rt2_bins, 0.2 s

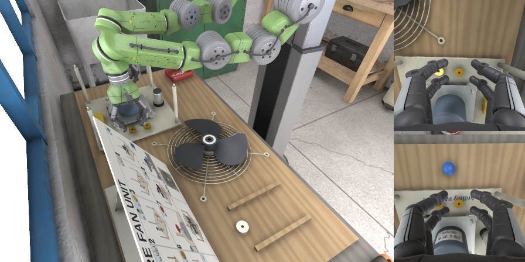R 638 -55 81, -4 -18 -98, -99 -12 6, 41, tips 18 -28 147, 18 29 147, -18 30 147, -18 -29 147. L 658 211 79, -3 16 -99, 99 12 -1, 42, tips 18 29 147, 18 -29 146, -18 -29 147, -18 29 147. Base. Camera 672 859 630, -26 -67 -69, -94 35 1

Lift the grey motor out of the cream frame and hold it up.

0 128 128 142 128 128 128 171 128 128 128 128 128 128 128 128 128 128 128 128 128 128 142 128 128 128 171 128 128 128 128 128 128 128 128 128 128 128 128 128 128 128
